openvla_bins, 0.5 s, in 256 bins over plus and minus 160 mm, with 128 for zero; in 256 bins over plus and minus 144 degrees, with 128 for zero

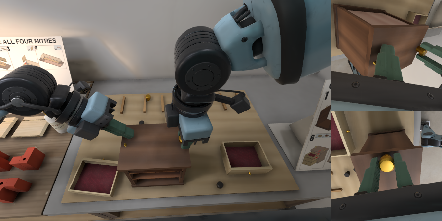R 45 68 367, -1 65 76, 15 75 -64, 24. L -95 57 384, 68 45 58, 73 -46 -51, 0. Base. Head -3 50. Camera 521, 0 -64 -77

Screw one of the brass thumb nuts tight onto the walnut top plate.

128 128 128 128 119 117 90 128 128 128 128 128 128 1 128 128 128 128 128
